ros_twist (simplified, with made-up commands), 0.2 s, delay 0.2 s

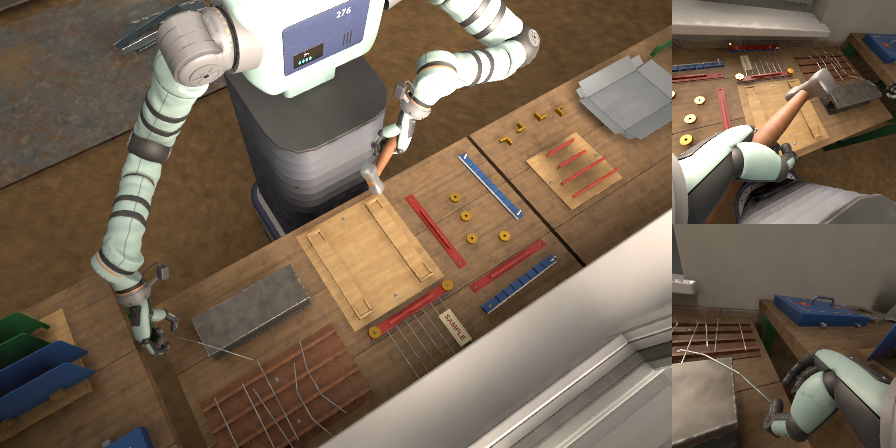R 373 -542 53, 38 37 -85, 70 -71 0, 11, tips 15 23 91, 15 56 92, 5 36 63. L 262 15 190, -52 -66 -55, -76 7 64, 0, tips 30 -55 85, 17 -35 54, 5 -34 54. Base. Camera 710 -349 1001, -36 22 -90, 52 85 0

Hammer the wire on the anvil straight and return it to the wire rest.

right_twist: {linear: {x: 0.006, y: 0.008, z: -0.009}, angular: {x: 0.00, y: 0.00, z: 0.02}}
right_gripper: {position: 0.011}
right_thumb: {thumb_x: 0.000, thumb_y: 0.000, thumb_z: 0.000}
right_index: {index_x: 0.000, index_y: 0.000, index_z: 0.000}
right_middle: {middle_x: 0.000, middle_y: 0.000, middle_z: 0.000}
left_twist: {linear: {x: 0.000, y: 0.000, z: 0.000}, angular: {x: 0.00, y: 0.00, z: 0.00}}
left_gripper: {position: 0.000}
left_thumb: {thumb_x: 0.000, thumb_y: 0.000, thumb_z: 0.000}
left_index: {index_x: 0.000, index_y: 0.000, index_z: 0.000}
left_middle: {middle_x: 0.000, middle_y: 0.000, middle_z: 0.000}
cmd_vel: {linear: {x: 0.000, y: 0.000}, angular: {z: 0.00}}
